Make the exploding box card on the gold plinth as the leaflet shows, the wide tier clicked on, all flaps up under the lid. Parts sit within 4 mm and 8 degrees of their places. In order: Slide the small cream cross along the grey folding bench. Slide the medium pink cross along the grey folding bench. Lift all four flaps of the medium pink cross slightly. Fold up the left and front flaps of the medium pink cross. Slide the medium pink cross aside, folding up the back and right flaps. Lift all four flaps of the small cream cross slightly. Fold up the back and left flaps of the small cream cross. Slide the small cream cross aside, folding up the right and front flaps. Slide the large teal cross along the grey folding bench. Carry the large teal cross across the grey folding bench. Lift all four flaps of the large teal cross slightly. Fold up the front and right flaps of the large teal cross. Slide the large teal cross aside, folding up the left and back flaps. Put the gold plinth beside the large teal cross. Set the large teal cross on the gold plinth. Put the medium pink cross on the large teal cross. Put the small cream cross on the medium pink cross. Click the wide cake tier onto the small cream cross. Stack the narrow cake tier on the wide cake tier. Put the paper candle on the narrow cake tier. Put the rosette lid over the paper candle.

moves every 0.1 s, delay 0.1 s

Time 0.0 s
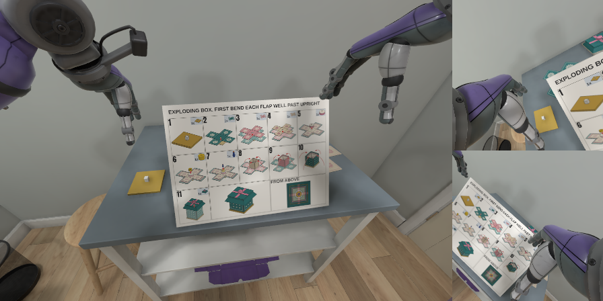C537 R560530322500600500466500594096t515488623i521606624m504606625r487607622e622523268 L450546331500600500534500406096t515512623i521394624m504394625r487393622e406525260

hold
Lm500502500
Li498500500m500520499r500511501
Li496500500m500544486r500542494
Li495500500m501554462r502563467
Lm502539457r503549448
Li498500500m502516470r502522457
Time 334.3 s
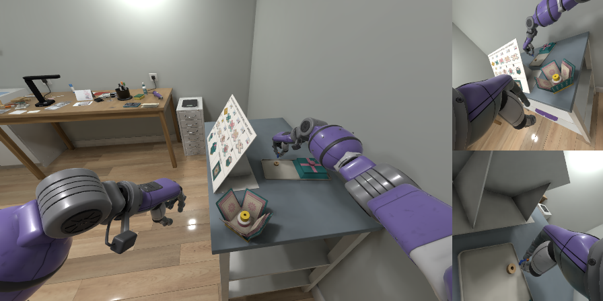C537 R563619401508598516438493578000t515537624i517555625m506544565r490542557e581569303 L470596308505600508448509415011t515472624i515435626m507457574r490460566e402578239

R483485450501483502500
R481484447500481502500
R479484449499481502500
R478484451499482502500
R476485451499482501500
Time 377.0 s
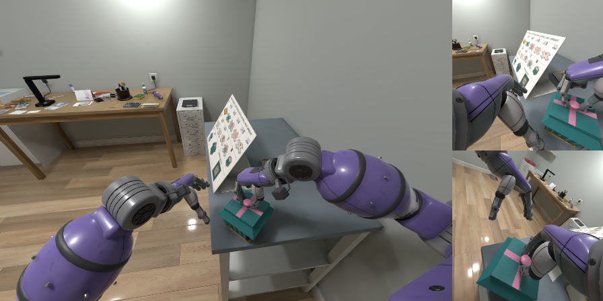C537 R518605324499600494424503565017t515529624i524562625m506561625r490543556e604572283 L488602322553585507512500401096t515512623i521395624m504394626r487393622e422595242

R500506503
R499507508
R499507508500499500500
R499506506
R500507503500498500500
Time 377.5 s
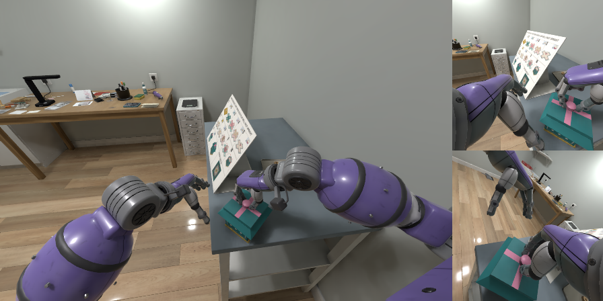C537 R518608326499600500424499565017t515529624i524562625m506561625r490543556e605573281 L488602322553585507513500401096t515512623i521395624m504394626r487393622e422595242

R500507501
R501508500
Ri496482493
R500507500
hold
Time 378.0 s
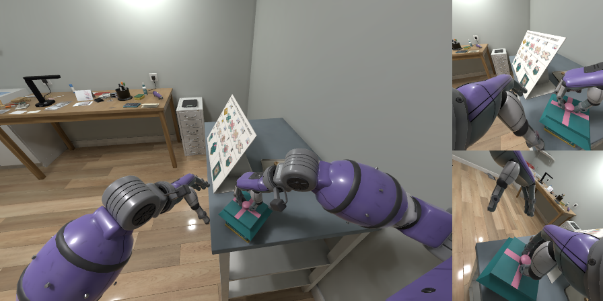C537 R518611326499600500423500564017t516529624i523562625m506561625r490543556e605574281 L488602322553585507513500401096t515512623i521395624m504394626r487393622e422595242

hold
hold
hold
hold
hold
hold
hold
hold
hold
hold
hold
hold
hold
hold
hold
hold
Rt502528490i498483494m500489495
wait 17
Rt501519494i499489496m500493497
Rt500504499i500497499m500498499
Rt500499500i500501500m500501500
Rt500499500i499501500m500501500
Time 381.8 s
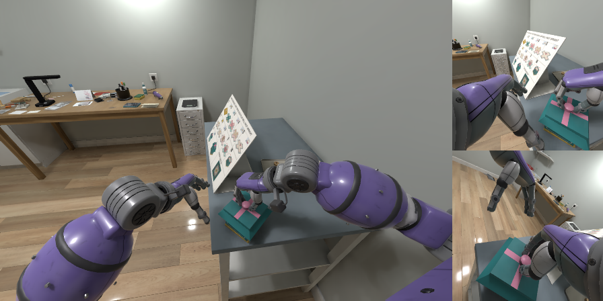C537 R518611326499600500423499564019t516528624i524563626m507562625r490543556e605574280 L488602322553585507513500401096t515512623i521395624m504394626r487393622e422595242

Rt500498500i499502500m500502500
Rt500498500i499502500m500502500
Rt500494500i500507500m500508500r500499502
Rt500488500i501511500m500512500r500498506
Rt499487500r500497507
Rt499489500i501507500r500498506
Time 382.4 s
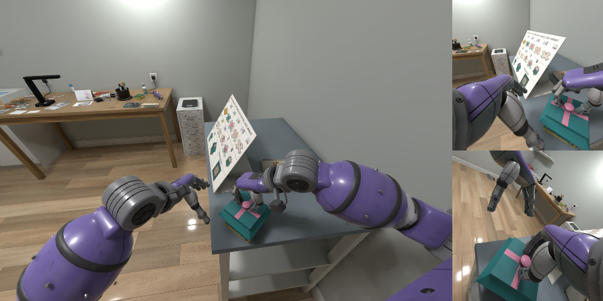C537 R518611326499600500423499564037t516521624i523573626m507572625r490541560e605574280 L488602322553585507513500401096t515512623i521395624m504394626r487393622e422595242

Rt499493500i500502500r500499504
Ri500499500m499502500
R501498500r500500502
R501487500t500504501m500499500
R500473500t501512499i500496499m500495499r500501499
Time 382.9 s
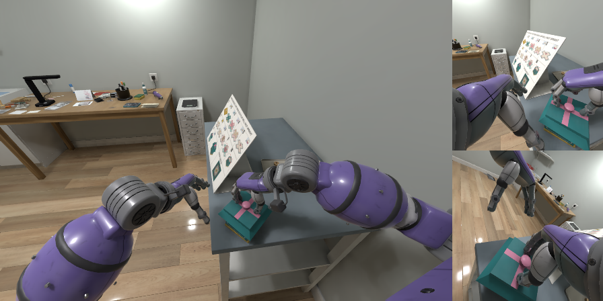C537 R518610326499600500423499564048t515512624i524575626m506576625r490540566e605574280 L488602322553585507513500401096t515512623i521395624m504394626r487393622e422595242

R499459500t502520497i499492498m500491498r500500497
R500452500t500501500i500501500m500501500r500500501
R500448500r500500502
R500453500
R499473500
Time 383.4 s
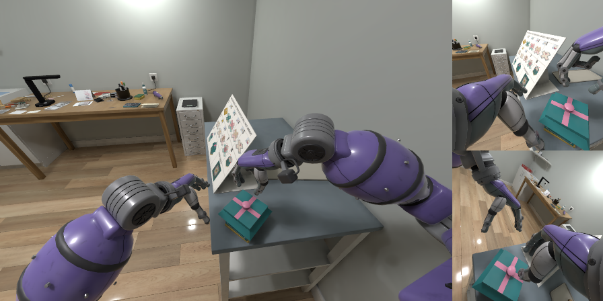C537 R518588326499600501423498564039t515520624i523574625m506574625r490540566e604568286 L488602322553585507513500401096t515512623i521395624m504394626r487393622e422595242

R500491500
hold
hold
hold
hold
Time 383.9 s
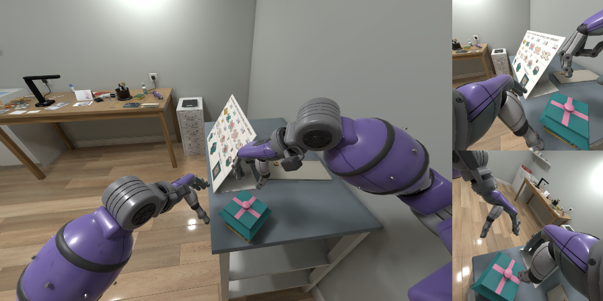C537 R518584326499600500423499564041t515519624i524575625m506575625r490540566e602566289 L488602322553585507513500401096t515512623i521395624m504394626r487393622e422595242

hold
hold
hold
hold
hold
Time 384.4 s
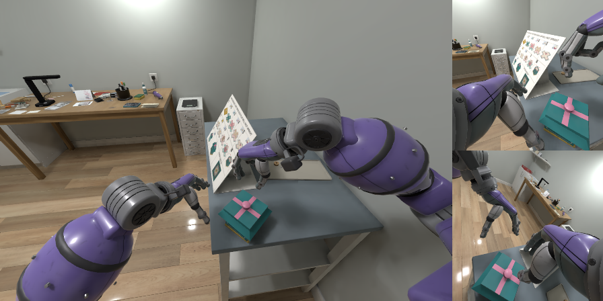C537 R518584326499600500423499564041t515519624i524575625m506575625r490540566e602566289 L488602322553585507513500401096t515512623i521395624m504394626r487393622e422595242

hold
hold
hold
hold
hold
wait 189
done
